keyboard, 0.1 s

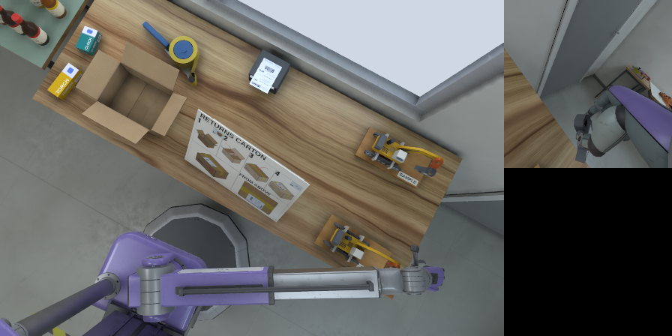R 583 1290 -202, 3 100 5, 98 -2 -17, 9, tips 15 26 121, 15 66 123, 7 33 70, -8 28 64, -17 31 57. Base. Camera 1416, 1 99 10, 100 -1 0

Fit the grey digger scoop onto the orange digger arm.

> a12 f1 s12 i5 e2 l1 x9
